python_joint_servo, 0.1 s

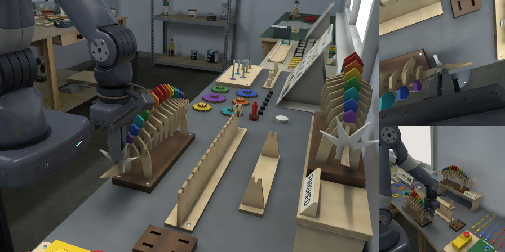R joints 5 21 117 0 43 -6, 363 -27 121, -1 1 -100, 0 -100 -1, 5. Torso joints 505. Base. Camera 721 -600 491, -30 86 -42, 94 35 4
arm.servo_j([0.094, 0.359, 2.039, 0.007, 0.750, -0.103])
arm.gripper.move(0.005)
torso.move(0.505)
base.move(0.000, 0.000, 0.000)

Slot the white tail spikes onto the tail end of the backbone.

arm.servo_j([0.096, 0.360, 2.039, 0.007, 0.749, -0.104])
arm.gripper.move(0.015)
